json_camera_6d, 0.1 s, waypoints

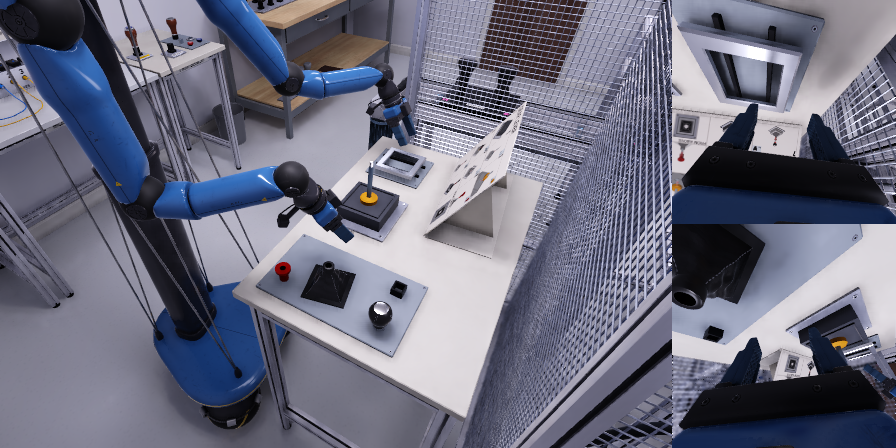R 10 7 982, 46 45 76, -46 -62 64, 67. L 248 -302 1353, 44 81 39, 51 -58 63, 70. Base. Camera 786, 0 -73 -68
{"right": {"position": [0.010, 0.007, 0.982], "rotation": [-0.761, 0.644, 0.080, -0.456, -0.618, 0.641], "gripper": 0.067}, "left": {"position": [0.248, -0.302, 1.353], "rotation": [-0.740, 0.079, 0.667, 0.509, -0.583, 0.634], "gripper": 0.070}, "base": [0.000, 0.000, 0.000]}

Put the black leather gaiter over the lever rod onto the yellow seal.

{"right": {"position": [-0.014, 0.045, 0.926], "rotation": [-0.793, 0.603, 0.083, -0.410, -0.631, 0.659], "gripper": 0.067}, "left": {"position": [0.248, -0.302, 1.352], "rotation": [-0.741, 0.073, 0.668, 0.508, -0.589, 0.628], "gripper": 0.070}, "base": [0.000, 0.000, 0.001]}
